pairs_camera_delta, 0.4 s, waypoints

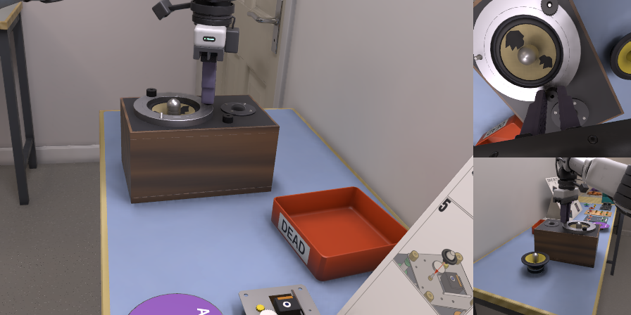R -49 -109 835, -8 89 44, 2 -44 90, 16. Base. Camera 433, 8 -89 -44

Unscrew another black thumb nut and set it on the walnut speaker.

position x=+0 y=-1 z=-1 rotation rx=+4.1 ry=-45.9 rz=-22.5 grip=-7
